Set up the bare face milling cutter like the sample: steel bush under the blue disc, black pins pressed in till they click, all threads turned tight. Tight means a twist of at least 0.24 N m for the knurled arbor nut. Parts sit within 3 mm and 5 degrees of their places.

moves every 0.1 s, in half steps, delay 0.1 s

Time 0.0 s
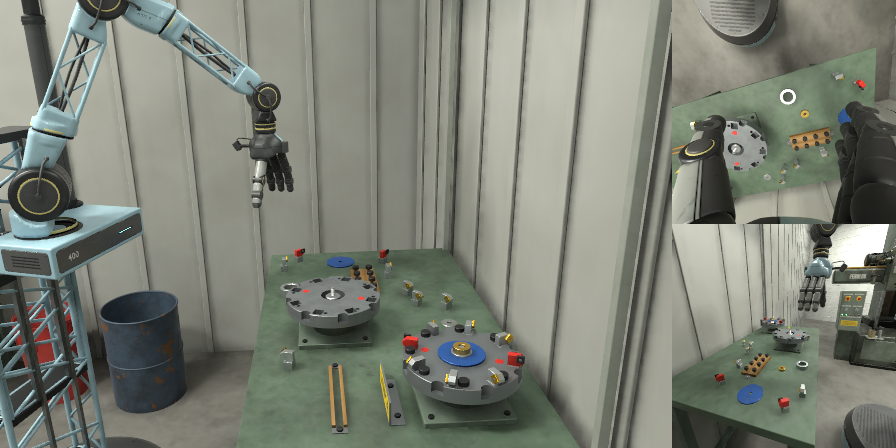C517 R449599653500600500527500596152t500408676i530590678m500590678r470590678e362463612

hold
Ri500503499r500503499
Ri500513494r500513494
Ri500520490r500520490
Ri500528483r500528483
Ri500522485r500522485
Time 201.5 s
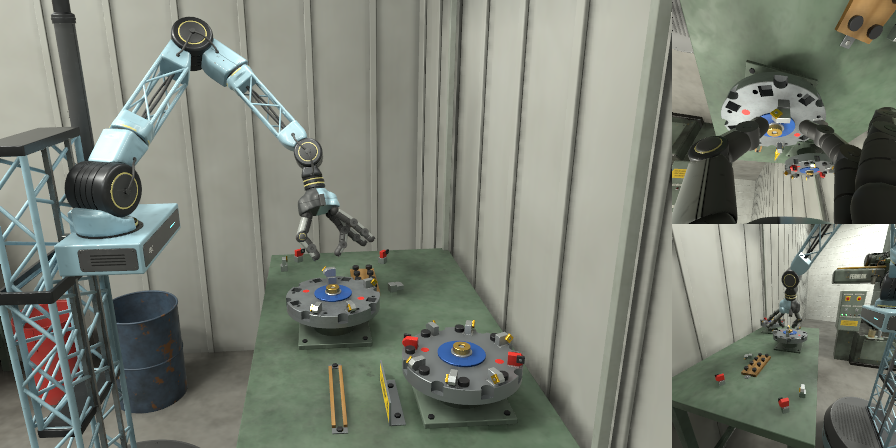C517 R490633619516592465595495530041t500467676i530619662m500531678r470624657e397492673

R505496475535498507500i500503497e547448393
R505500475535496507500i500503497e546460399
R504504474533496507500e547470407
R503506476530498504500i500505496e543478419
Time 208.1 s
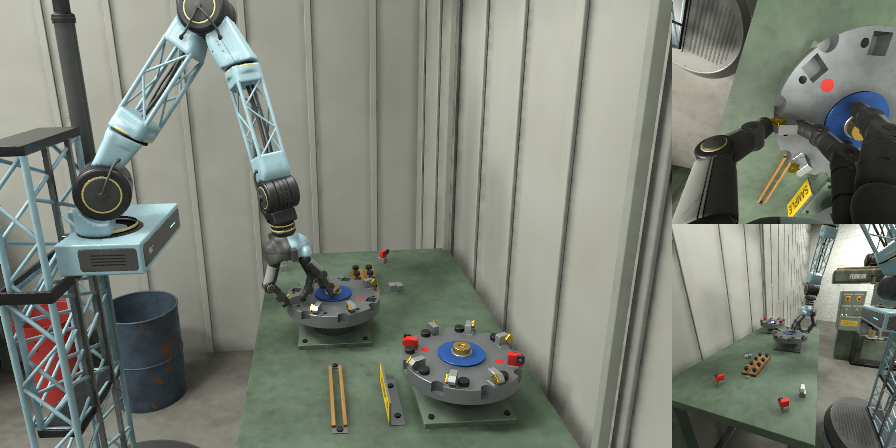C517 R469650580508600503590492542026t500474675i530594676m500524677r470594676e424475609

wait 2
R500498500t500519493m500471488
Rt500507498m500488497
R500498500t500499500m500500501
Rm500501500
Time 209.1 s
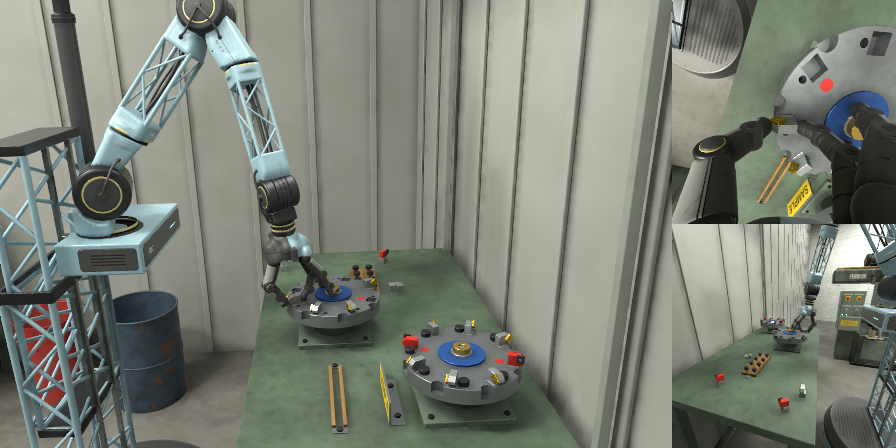C517 R469649580508600504590492542031t500472675i530594676m500527678r470594676e424475609

Rm500503500
R500498500i500509496r500509496
R498488500i500514493r500517490
R498474502500498500500t500498500i500519488m500502500r500519488
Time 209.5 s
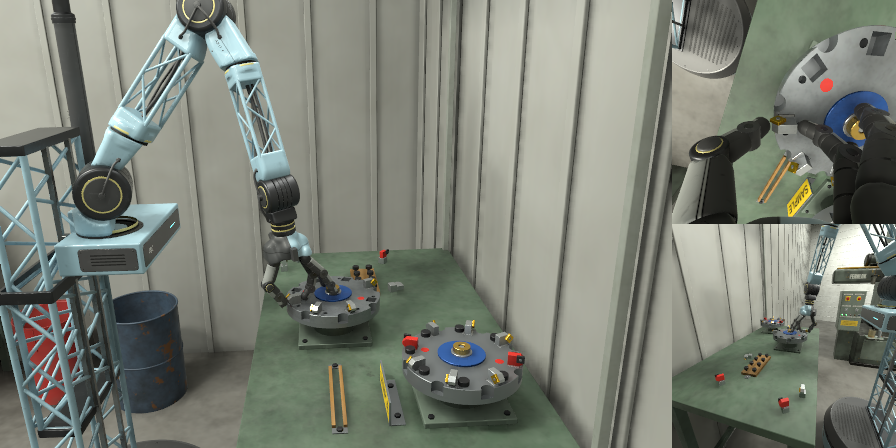C517 R469649580508600504590492542037t500469675i530602673m500529678r470602673e424475609

R497454506i500517488r500516489
R498440516500496500500i500513491r500511491
R492440543500488502500i500508494r500507494
R488450571500480502500i500504497e434474543
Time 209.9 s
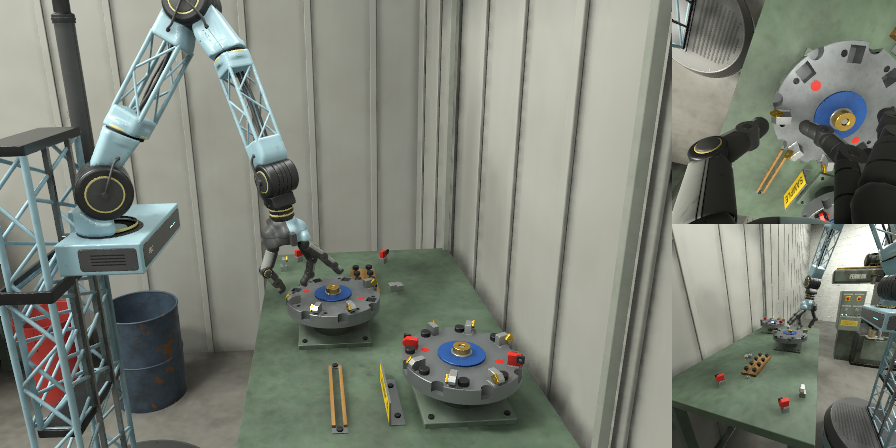C517 R469638583508600504589491545040t500467675i530622659m500531678r470621660e415470612

R485462597497472504500r500503498
R483474613497468504500i500501499
R482484619498466502500
R482492619500466502500
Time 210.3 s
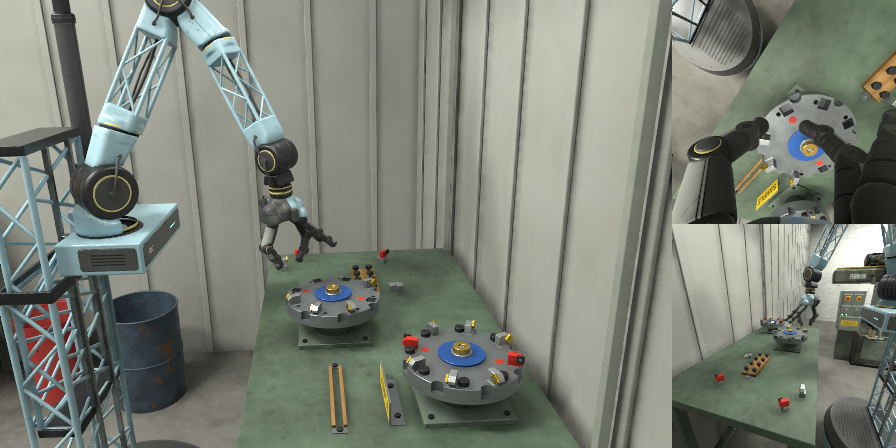C517 R465631605505600504577494563041t500467675i530624658m500531678r470625657e401465621

R482500621500466502500e472502543
R484504621500466502500e477506547
R481508623500464502500e482510546
R480510618500464502500
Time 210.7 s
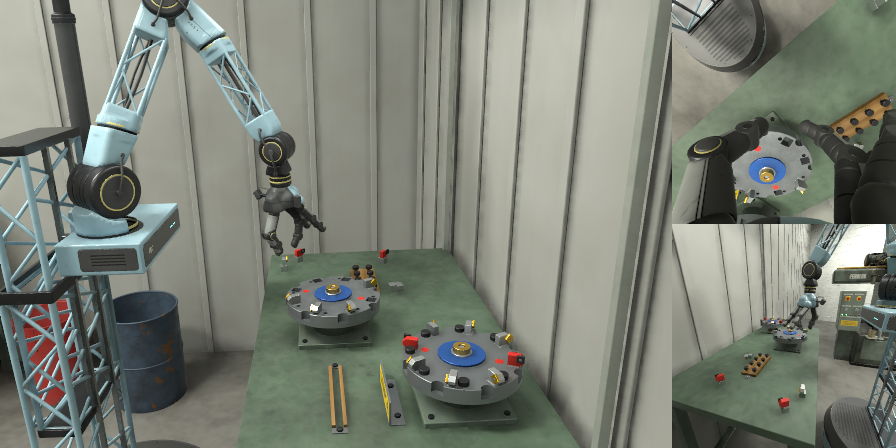C517 R461631634503600503556496583041t500467675i530624657m500531678r470625657e393466633

R482514619500466502500
R482518619500466502500
R482522619500466500500e494524558
R482524619500466500500e494528562
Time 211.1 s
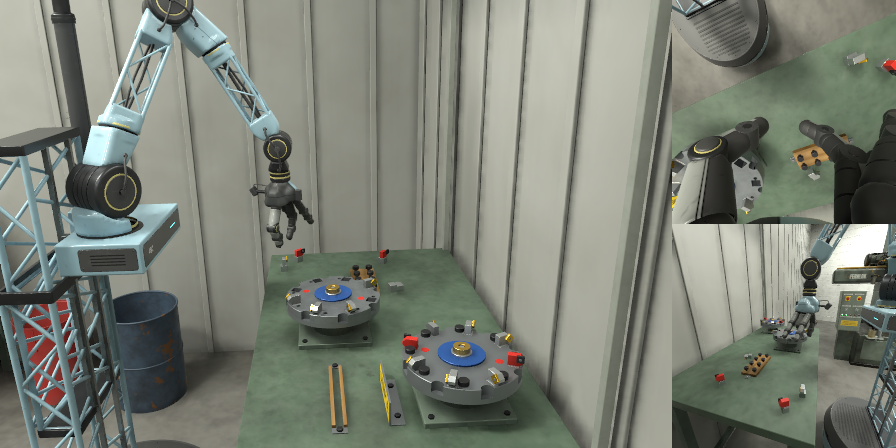C517 R457635660501600502532498595041t500467675i530625657m500531678r470625657e391470644

R482530619498468500500
R484534615498468500500
R483540613500468500500
R483546609500468500500
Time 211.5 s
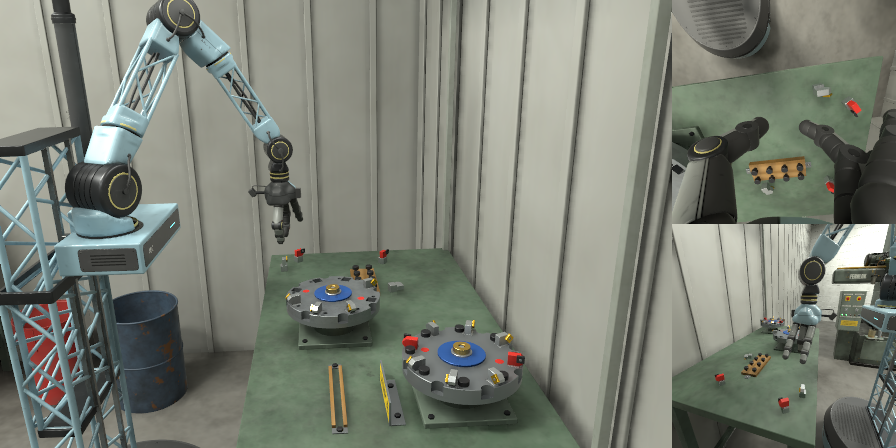C517 R452643686500600500508500600041t500467675i530625657m500531678r470625657e391478658

R485554595500472500500e510550562
R489558579500478500500e512550558
R493556552502486500500e516544543
R499548524502492498500e521534527
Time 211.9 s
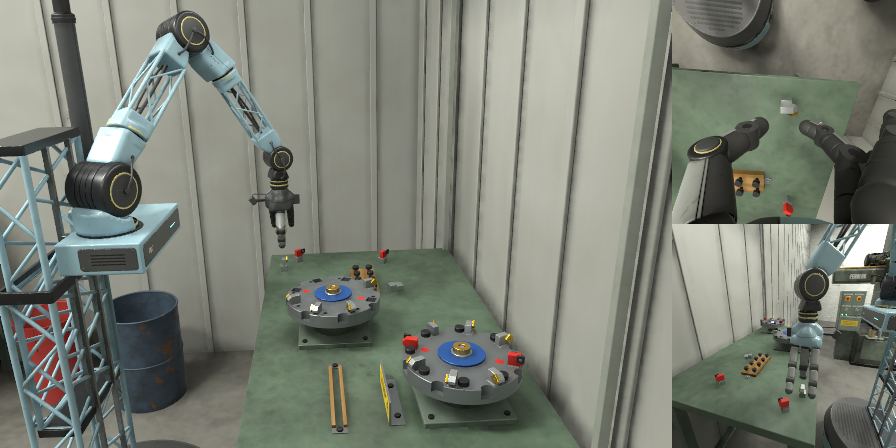C517 R450655703499600499491501600041t500467675i530625657m500531678r470625657e393489671

R499534508e518520513
R500520500e514510504
R500510498e508506501
R500502498e504502499
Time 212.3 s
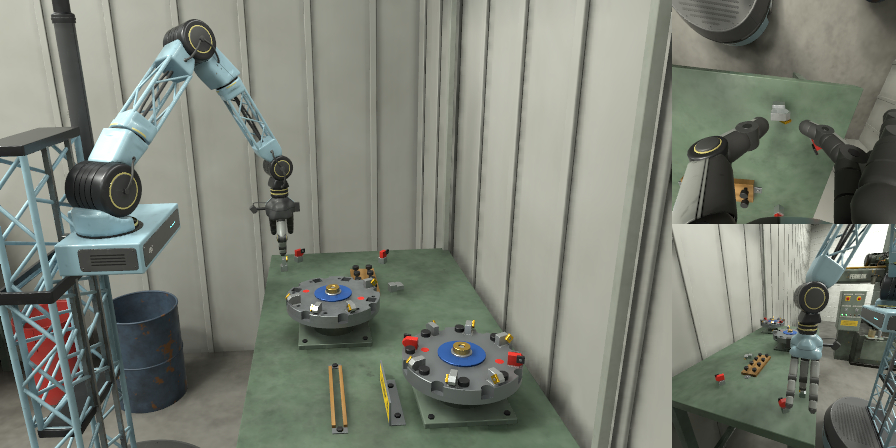C517 R449660704500600500490500599041t500467675i530625657m500531678r470625657e395492673

Re500498498
hold
hold
R503504496
R503508494
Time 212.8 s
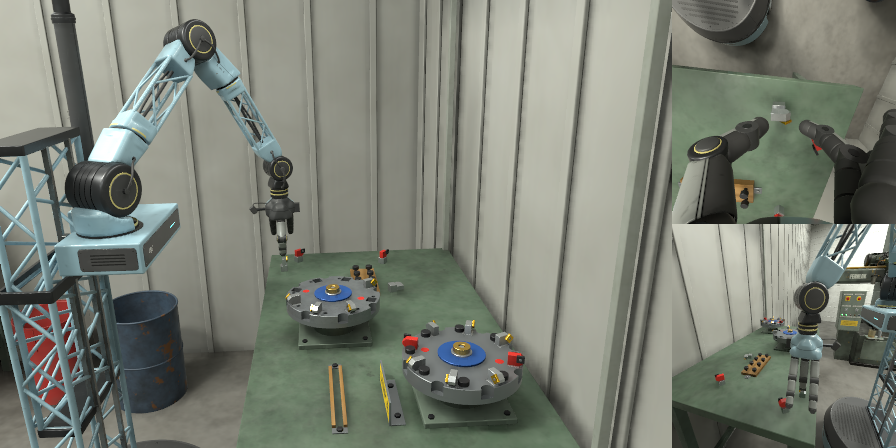C517 R450660704500600500490500599041t500467675i530625657m500531678r470625657e396492673

R501514492
R501520492
R501528494
R502532498t500501500m500499500
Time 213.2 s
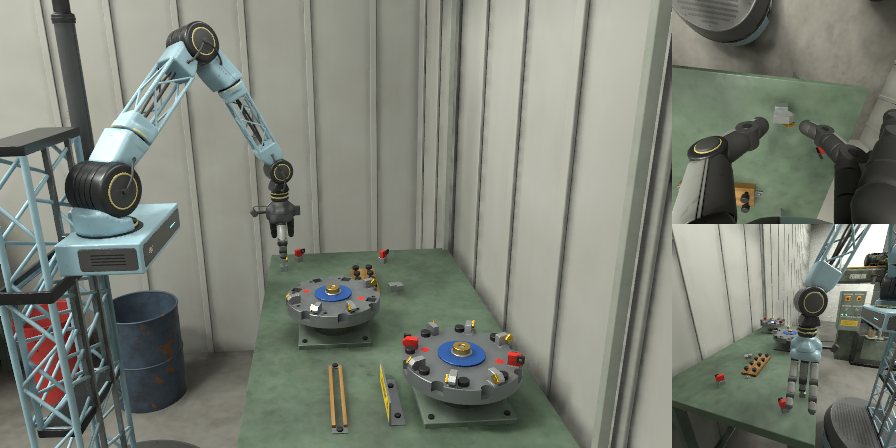C517 R450663703500600500490500599041t500467675i530625657m500531678r470625657e398494674

R502530500t500504500m500496500
R500522500m500495500
R498512498t500504500
R498506498t500504500m500495500
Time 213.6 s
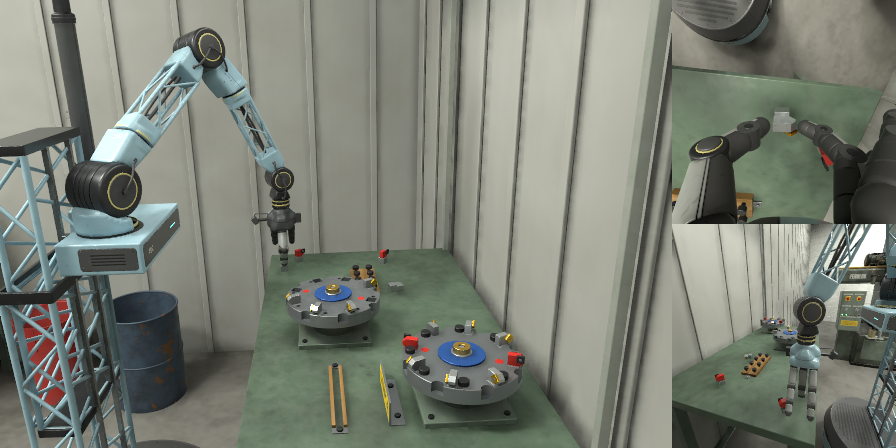C517 R450670703500600500490500599034t500470675i530625657m500528678r470625657e401498676

R500504500t500504500m500501500
Rt500504500m500501500
R500500500t500506499i500498502m500489497r500499501
Rt500513495i500493506m500474490r500495504
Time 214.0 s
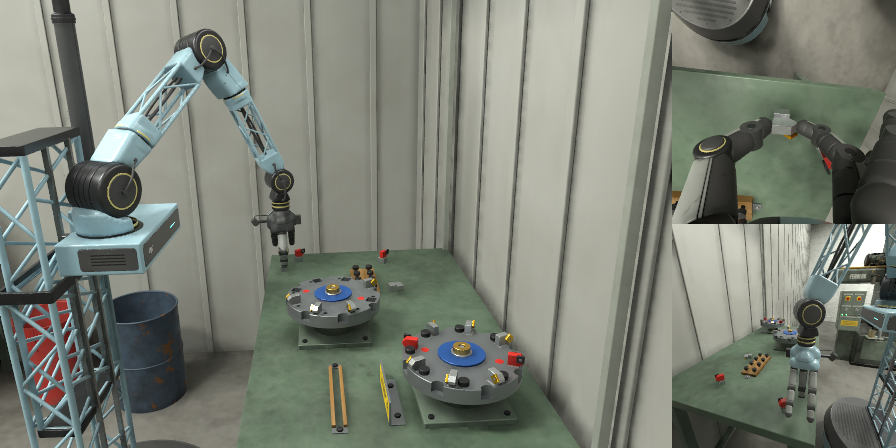C517 R450671703500600500490500599031t500473676i530625657m500528678r470625657e402498676

R500498500t500521491m500462483r500491507
R500490500i500492506m500465484r500492507
R500480498t500522491i500492506m500465484r500492506
R501462496i500492506r500492506
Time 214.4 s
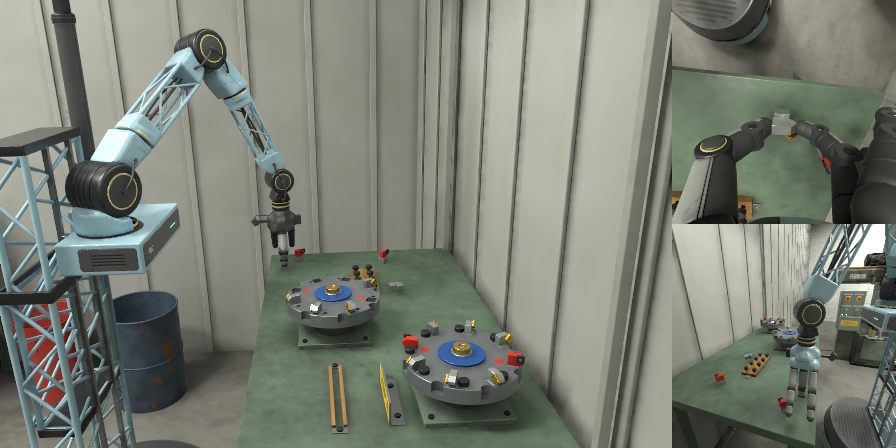C517 R450670703500600500490500599026t500474675i530618663m500524677r470617663e402498676

R501444492i500492505r500492505e472464480
R509430475500498500500i500492505r500492505e475454464
R517426452500494502500i500492505r500492505e487448450
R528432429500492502500i500492505r500492505e498448439
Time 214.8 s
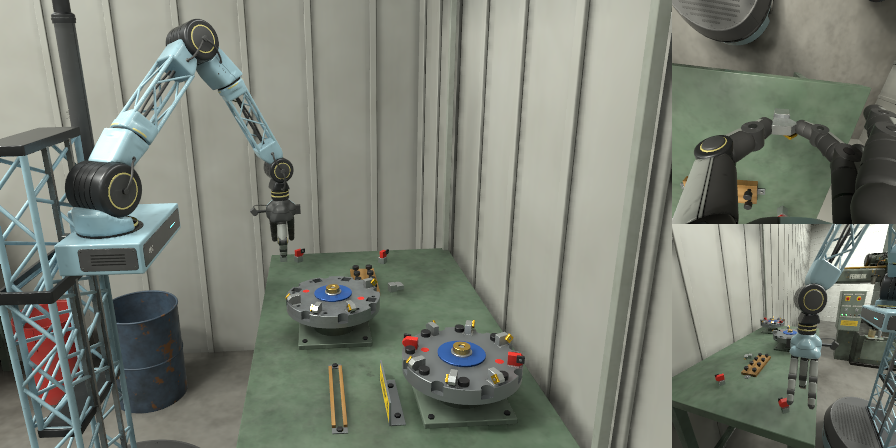C517 R451659701500600500489500599026t500475675i530608670m500524677r470608670e397490670

R531440419500492500500i500493504e507454436
R532452414500492500500e511460437
R534458410500490500500
R535464406498490502500
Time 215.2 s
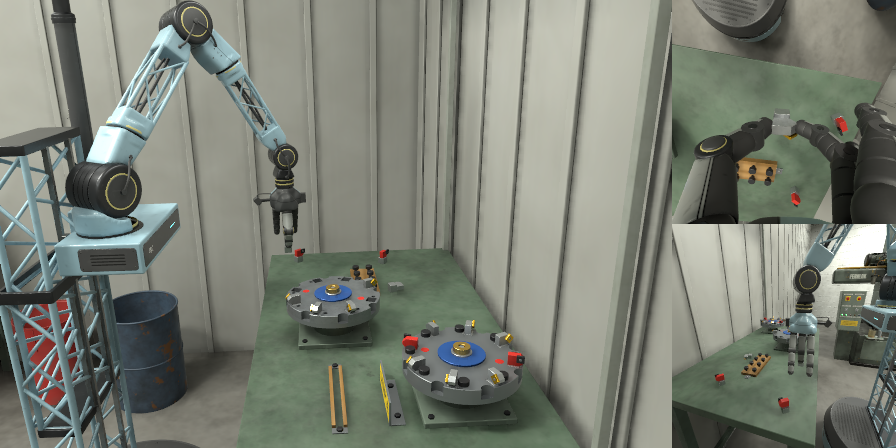C517 R458645682500600501482499598026t500475675i530599675m500524677r470600675e399478653

R535466406498490502500i500498501
R537470406498490500500
R535474404500490500500e515482450
R535478404500488500500e517486452
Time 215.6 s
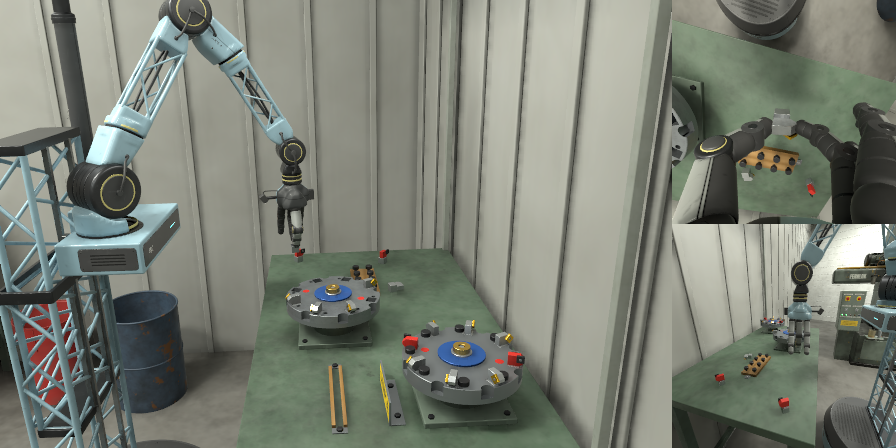C517 R465639664500600500475500597026t500475675i530598675m500524677r470600675e402474643

R537480404498488500500
R537484404498490500500
R537488404500490500500
R535494404500490500500
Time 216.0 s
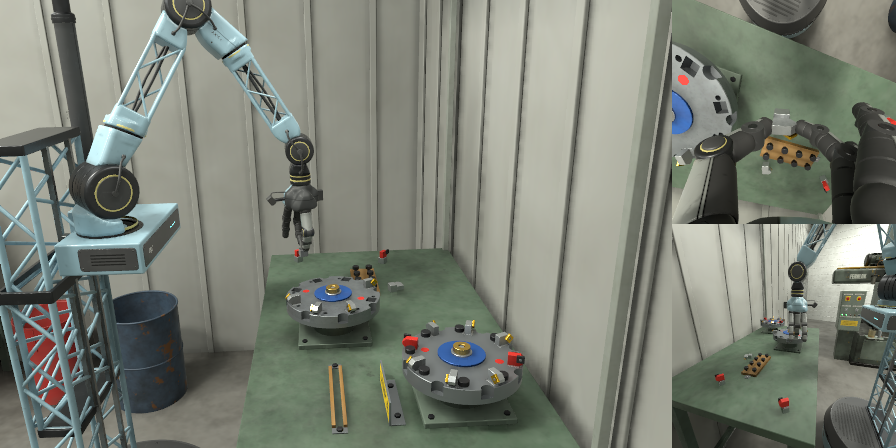C517 R473635643500600500467499594026t500475675i530598676m500524677r470600675e406471631

R535500406498490500500
R531508421498490500500e528508472
R524516439498492500500e529512482
R515522462e528514490
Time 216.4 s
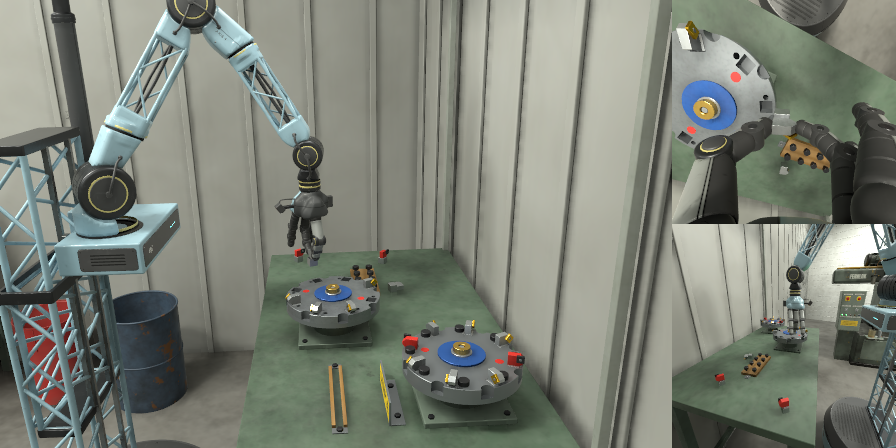C517 R481635623499600500459499591026t500475675i530597676m500524677r470600675e413471621

R507526481e527514498
R503522494e518512502
R500516500e512508504
Re504504503
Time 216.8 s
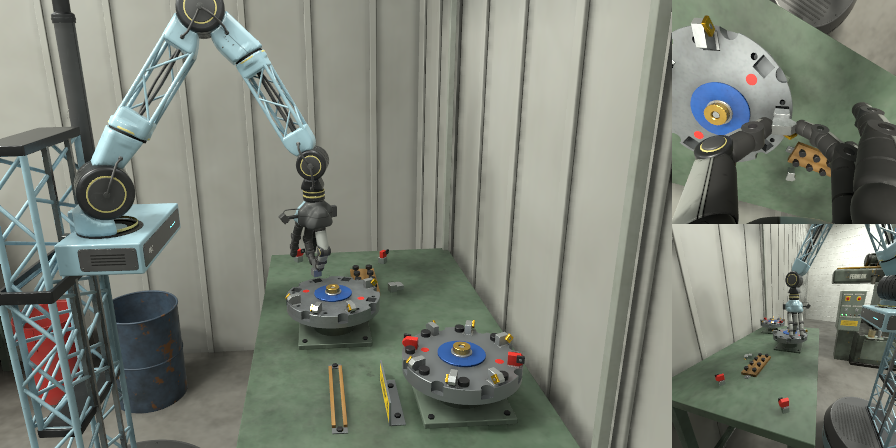C517 R483640618499600500458500591026t500475675i530597676m500524677r470600675e418474620

hold
hold
hold
hold
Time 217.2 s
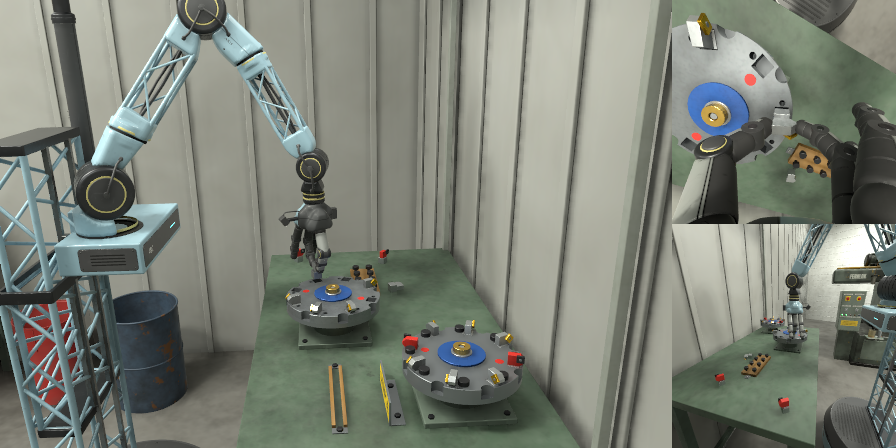C517 R483641618500600500458500591026t500475675i530597676m500524677r470600675e419474620

R500502500500496498500
R502506500502492498500
R502508500
R502508500500498500500
R500510500
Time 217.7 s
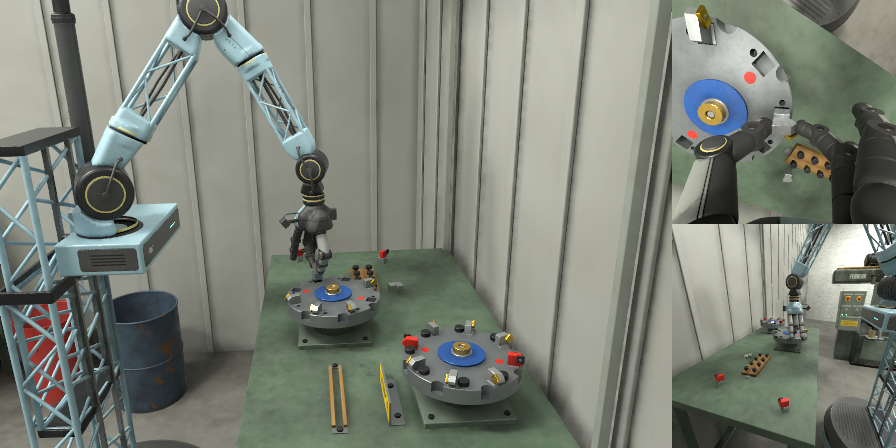C517 R483643618500600501455499589026t500475675i530597676m500524677r470600675e420475619

R500510500
R500510498
R500510500
R498510500
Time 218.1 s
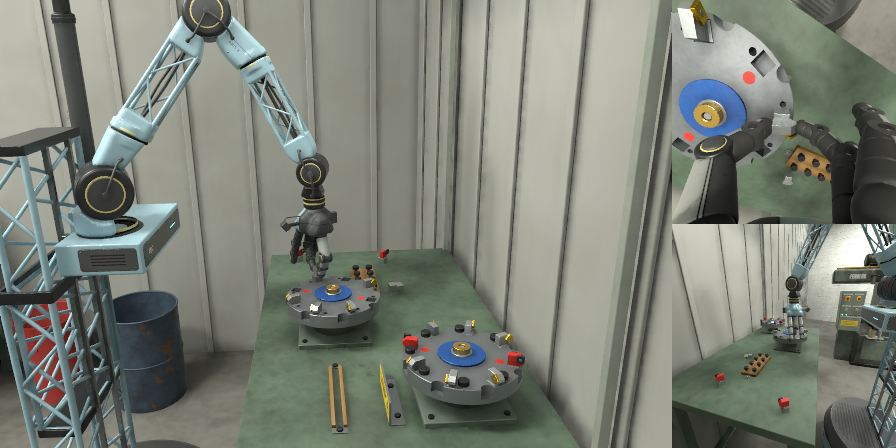C517 R483645618500600500454500589026t500475675i530597676m500524677r470600675e422476620

R500510500
R500510500
R500510500
R500510498
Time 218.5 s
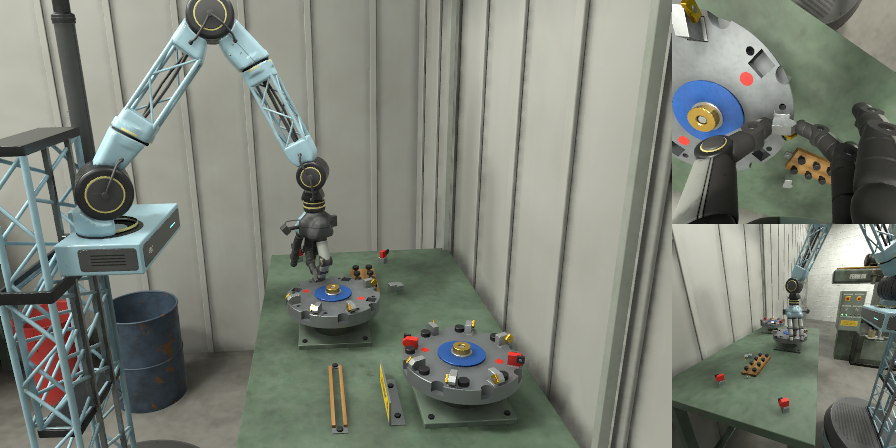C517 R483647618500600500454500589026t500475675i530597676m500524677r470600675e424478620

R500510498
R500508500
R500498500
hold
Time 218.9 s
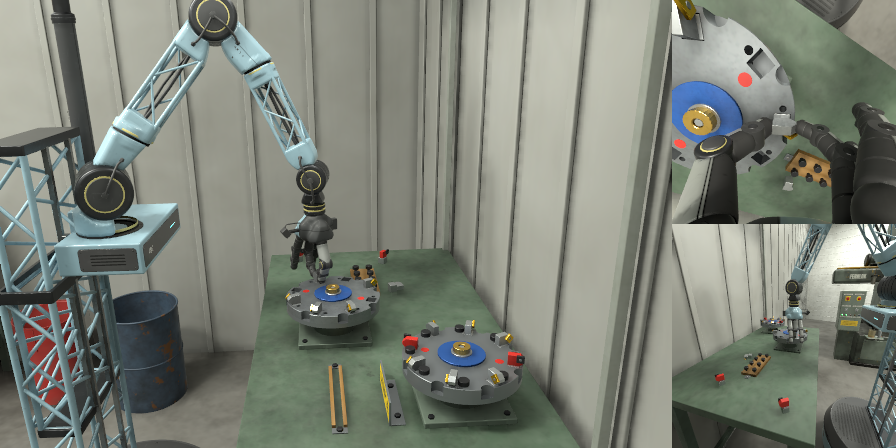C517 R483649618500600500455500589026t500475675i530597676m500524677r470600675e425479620

hold
hold
hold
hold
Rt500521492i500499500m500467486
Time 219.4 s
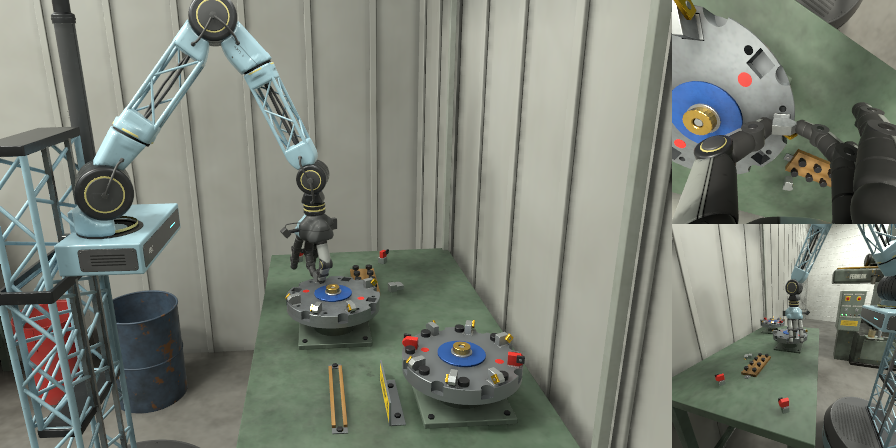C517 R483649618500600500454500589026t500475675i530597676m500524677r470600675e425479620

Rt500510497m500483495
Rt500499500i500501500m500499500
Ri500501500m500500499
R500498500t500499500m500500499
Rm500500499
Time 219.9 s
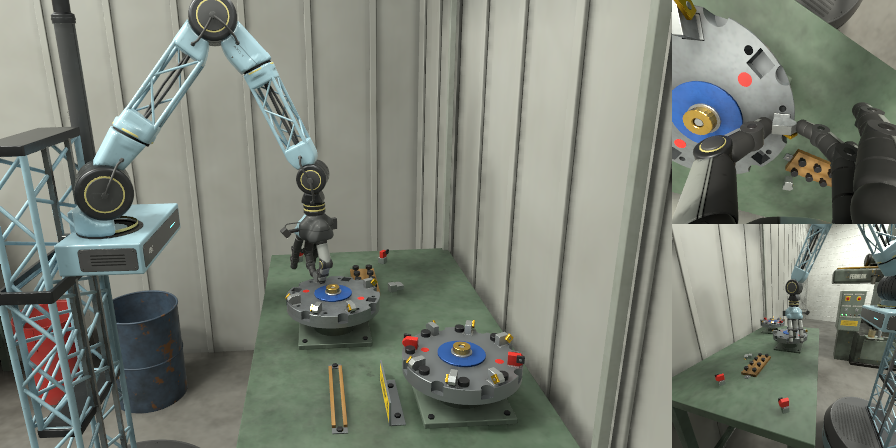C517 R483649618500600500454500589030t500473675i530598676m500526678r470600675e425478620

Rt500499500m500501500
Rt500497500m500502500
R500498500
R500488500
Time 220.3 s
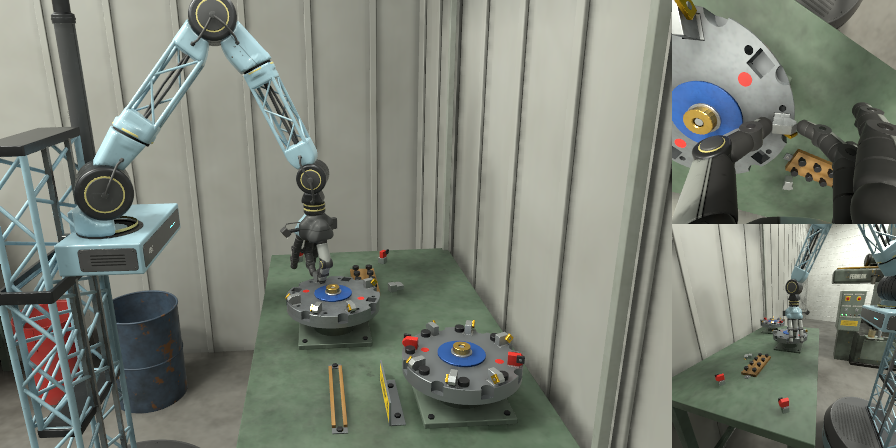C517 R483649618500600500454500589034t500471675i530598676m500528678r470600675e425478620

R500474500t500498500i500513492m500501500r500512493
R500456502t500498500i500515491m500502500r500518488
R507442511500504500500t500498500i500516490r500517488
R519442537500512500500t500498500i500515489r500510492
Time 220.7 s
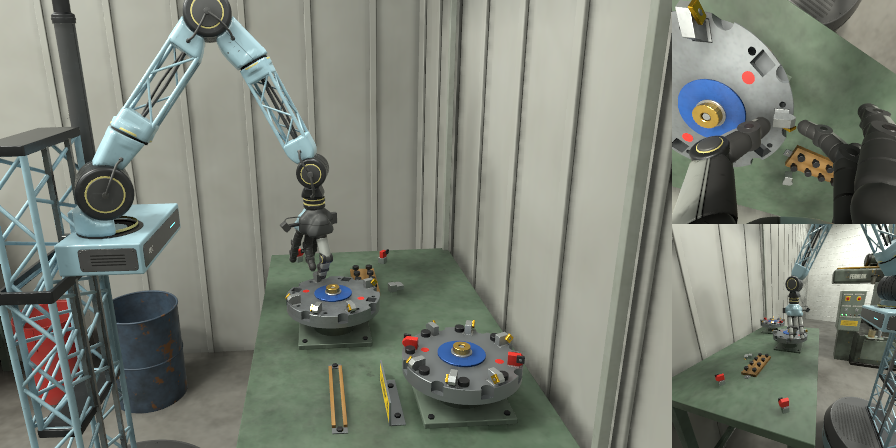C517 R483642618500600500455500589038t500469675i530609669m500530678r470612667e419474619

R534452563500520500500i500512490
R547470585500528502500i500509493r500506495e492514559
R555484600500532502500i500505496
R558496607500534500500r500505496
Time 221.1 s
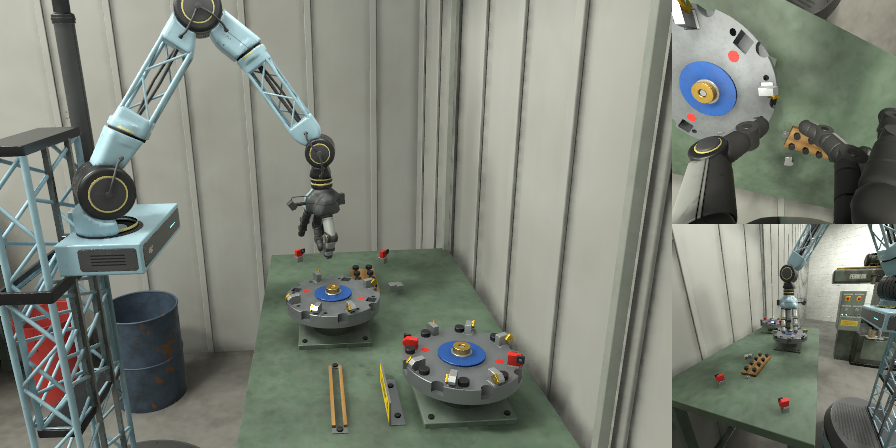C517 R490633630500600501468499595040t500467675i530622659m500531678r470616664e416474626

R560504607500534498500r500505496
R558510605500534500500r500505496e522550576
R558516605500534500500r500505495e522558578
R558520607500534498500e523562572
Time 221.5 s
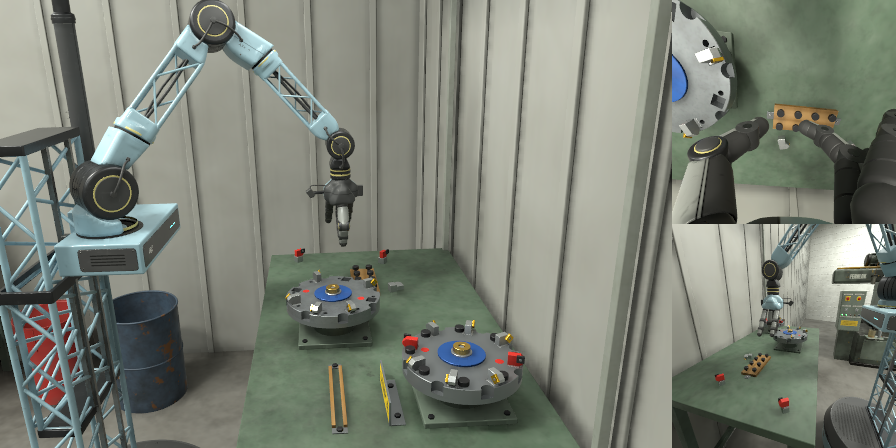C517 R503634653500600500493500600040t500467675i530625657m500531678r470621661e420484642

R559524603500534498500r500504496e523566568
R557526603500532498500r500503497e526570564
R557530603502532498500r500503497e526576562
R557532603502532498500
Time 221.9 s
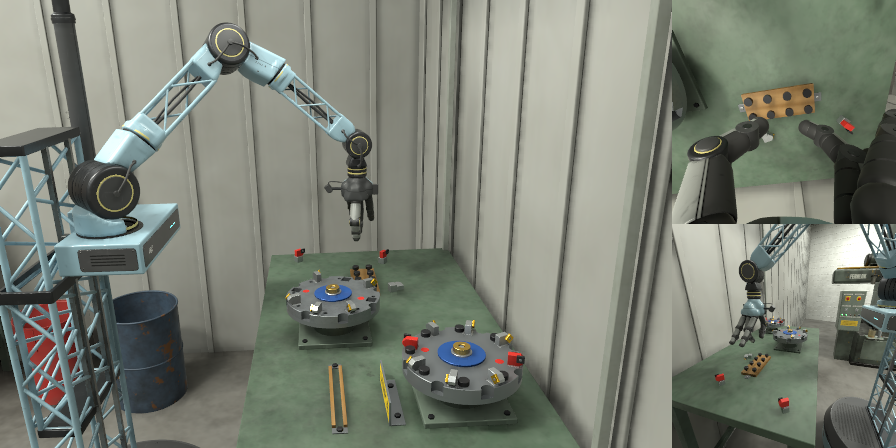C517 R517640679499600499522501598040t500467675i530624657m500531678r470620661e426503661

R557534601500532498500r500503497
R557540599500532498500r500503497
R554544596502532498500r500506495
R549546585502528498500
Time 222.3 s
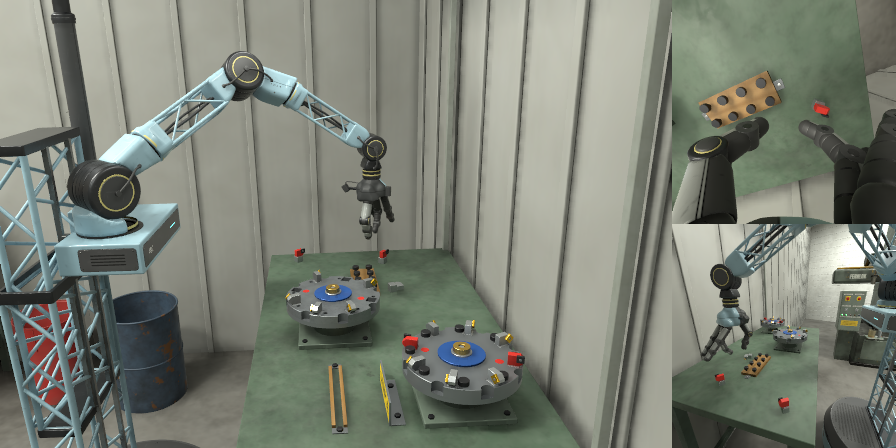C517 R527646698499600499543501590040t500467675i530624657m500531678r470618663e431518670

R541546572502522498500r500508493e526594528
R530546548502516498500r500503497
R516540528502510498500
R509528507
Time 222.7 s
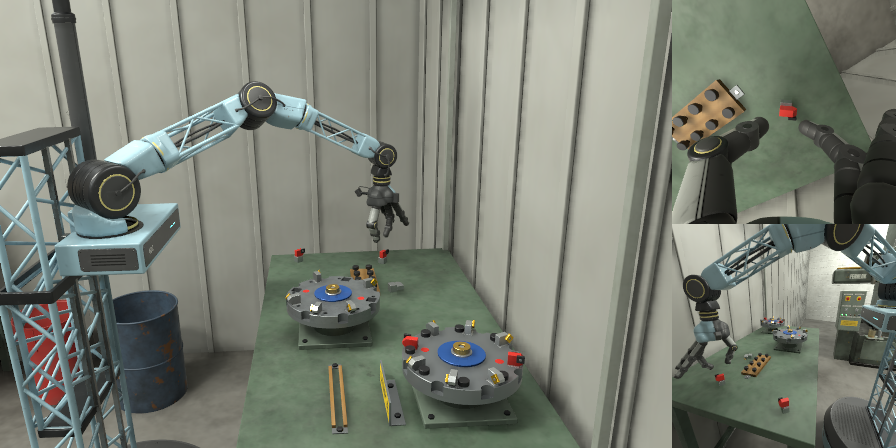C517 R536656714499600499558501581040t500467675i530624657m500531678r470625657e438539676

R504516499
R502508498
hold
hold
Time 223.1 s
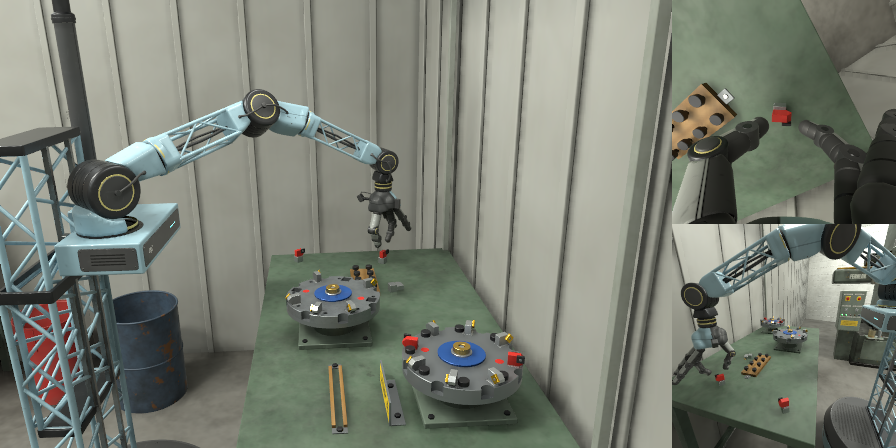C517 R537661716499600500560501580040t500467675i530624657m500531678r470624657e439543676

hold
R499512496500500498500
R499524492
R499534492
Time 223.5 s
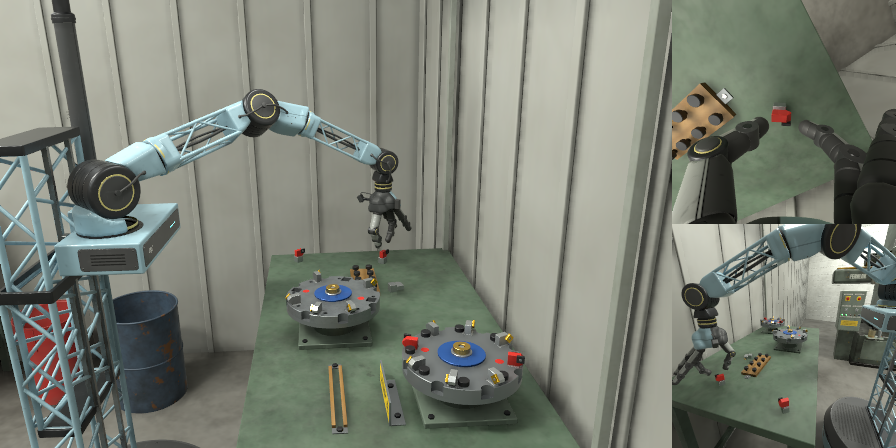C517 R537662715500600500560500580040t500467675i530624657m500531678r470624657e439543676

R501536494t500501500m500499500
R501532496t500504500m500496500
R500524498
R500514498502502498500t500504500m500496500
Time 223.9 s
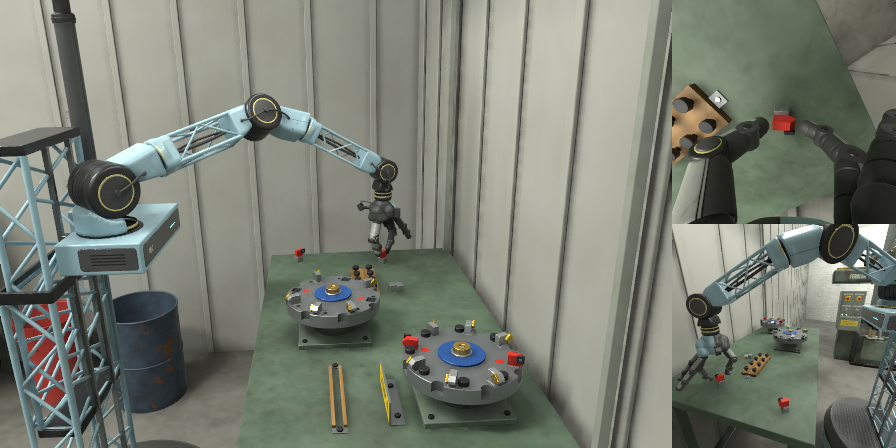C517 R537669714500600500560500580038t500468675i530624657m500530678r470624657e440547676

Rt500504500m500496500
R500500500500500500500t500504500m500496500
Rt500504500m500501500
Rt500507498i500499501m500488496r500497502
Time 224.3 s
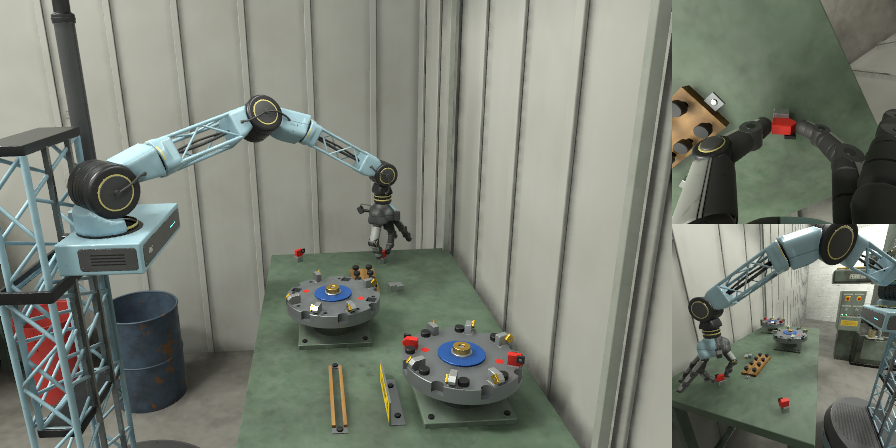C517 R537671714500600500560499580030t500472676i530624657m500526678r470624657e441548676

Rt500515494i500495504m500475490r500493506
R500498498t500522491i500491507m500464484r500492506
R500490498i500492507r500492506
R498480498t500522492i500492506r500492506
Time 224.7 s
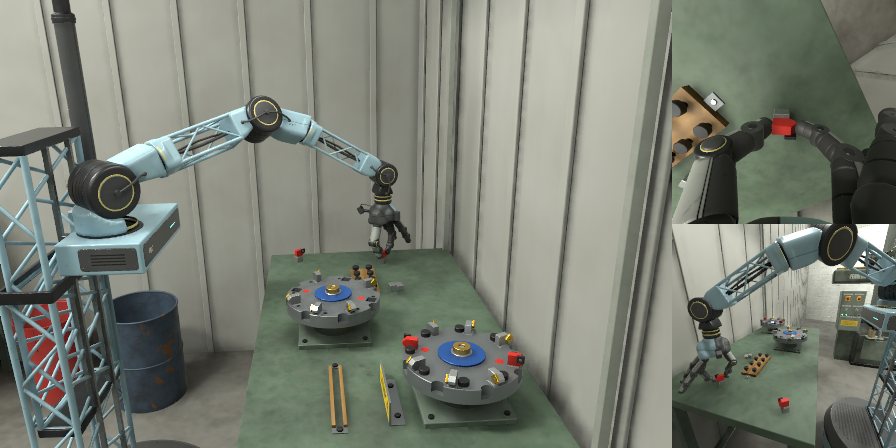C517 R537671714500600500560500580027t500474675i530619661m500524677r470619662e440548676

R497468490500502500500i500492506r500492505
R497460477500506500500i500492505r500492505
R496454457500512500500i500492505r500492505e485452494
R492452440500518500500i500493505r500492505
